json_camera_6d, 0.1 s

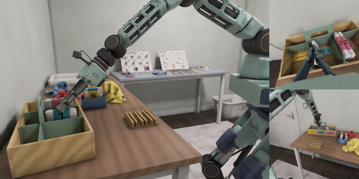R -249 57 647, -64 76 -11, -41 -22 89, 2. Base. Camera 328, -2 -97 -24
{"arm": {"position": [-0.249, 0.057, 0.647], "rotation": [-0.646, -0.617, -0.450, -0.412, -0.215, 0.886], "gripper": 0.002}, "base": [0.000, 0.000, 0.000]}

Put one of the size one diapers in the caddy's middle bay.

{"arm": {"position": [-0.244, 0.061, 0.635], "rotation": [-0.646, -0.617, -0.450, -0.412, -0.215, 0.886], "gripper": 0.002}, "base": [0.000, 0.000, 0.000]}
